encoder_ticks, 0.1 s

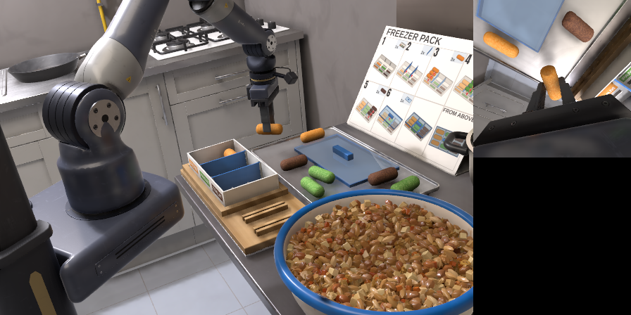R joints 5 56 73 0 51 -110, 585 -48 850, 0 0 -100, -97 -25 0, 29. Torso joints 526. Base. Camera -454 -709 1347, 72 55 -43, 54 -83 -14
2109,2686,2880,2051,2629,794,29,526,0,0,2048

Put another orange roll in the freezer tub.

2100,2619,2950,2066,2652,897,20,526,0,0,2048
